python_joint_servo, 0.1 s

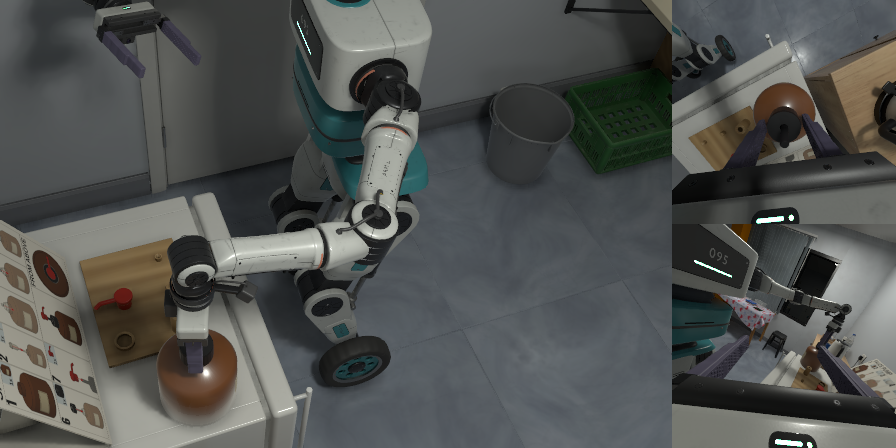R joints 50 32 -35 86 -44 87 -84, 415 -41 273, -41 91 -7, 86 41 30, 128. L joints 99 66 -87 64 -91 102 164, 486 543 173, 0 -1 -100, 25 97 -1, 67. Torso joints 373. Base. Camera 611 1289 1522, -26 -55 -79, -95 30 10
right.servo_j([0.870, 0.564, -0.612, 1.494, -0.769, 1.524, -1.471])
right.gripper.move(0.128)
left.servo_j([1.725, 1.149, -1.516, 1.119, -1.594, 1.778, 2.864])
left.gripper.move(0.067)
torso.move(0.373)
base.move(0.000, 0.000, 0.000)

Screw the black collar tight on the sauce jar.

right.servo_j([0.868, 0.564, -0.613, 1.493, -0.770, 1.525, -1.475])
left.servo_j([1.733, 1.149, -1.530, 1.120, -1.588, 1.773, 2.856])
left.gripper.move(0.051)
torso.move(0.375)
